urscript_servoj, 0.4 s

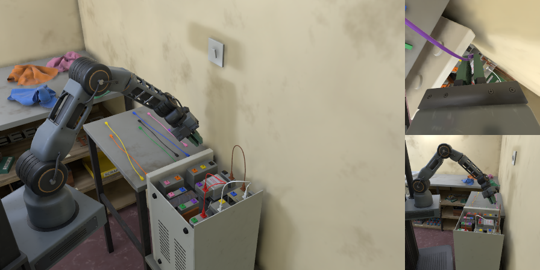R joints 10 34 99 -60 37 -3, 585 -189 132, 29 -57 -77, 53 -57 63, 9. Torso joints 533. Camera -425 -899 968, 69 47 -55, 57 -82 1
servoj([0.1722, 0.5923, 1.7219, -1.0397, 0.6391, -0.0580])
rq_move(231)
set_torso([0.533])

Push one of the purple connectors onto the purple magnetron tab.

servoj([0.3719, 0.4369, 1.9291, -0.8099, 0.3528, 0.0805])
rq_move(255)
